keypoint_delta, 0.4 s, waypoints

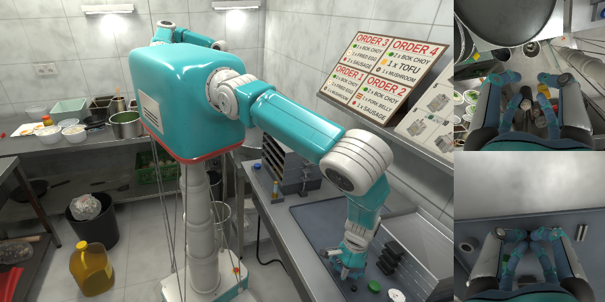R 344 727 472, 0 100 0, 60 0 80, 11, tips 0 -15 120, 11 0 119, 0 10 119, -12 0 119. L -40 425 1315, 0 100 0, 75 0 -66, 40, tips 0 26 123, 26 0 123, 0 -27 123, -27 0 123. Base. Camera 746, -1 52 86, 100 2 0

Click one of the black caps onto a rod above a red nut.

R500501499490501489509501515t500497503i507500504m500509504r493500504 L500500499503499497496499503t500500500i501500500m500500500r500500500 B500500500
